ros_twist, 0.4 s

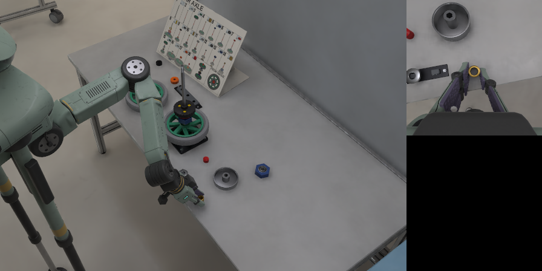R 470 -421 33, 44 -25 -87, -49 -87 0, 22. Base. Camera -209 -959 1334, 53 40 -75, 60 -80 0

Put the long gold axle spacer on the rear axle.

twist: {linear: {x: 0.020, y: 0.023, z: 0.081}, angular: {x: 0.00, y: 0.00, z: 0.00}}
gripper: {position: 0.013}
cmd_vel: {linear: {x: 0.000, y: 0.000}, angular: {z: 0.000}}
